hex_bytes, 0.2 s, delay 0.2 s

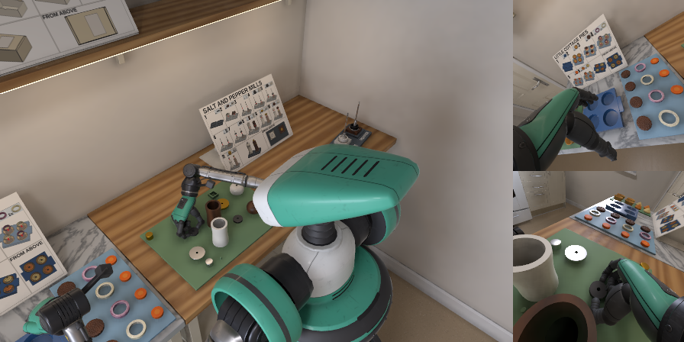R -221 1034 861, 27 94 -21, -62 0 -78, 20, tips 18 21 106, 17 70 107, 6 44 75, -10 40 66, -22 39 59. L -414 798 396, 0 100 0, 88 0 -47, 96, tips 15 12 123, 21 -106 124, 4 -106 125, -13 -107 122, -28 -104 102. Base. Camera 1037, 0 65 76, 100 0 0

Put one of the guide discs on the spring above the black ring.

82A80977D800800800F898058607E980C79B7D58008057DE8027FF7DD8088007E1800800800800800800000800800800800800800800800800800800800800800800800800800
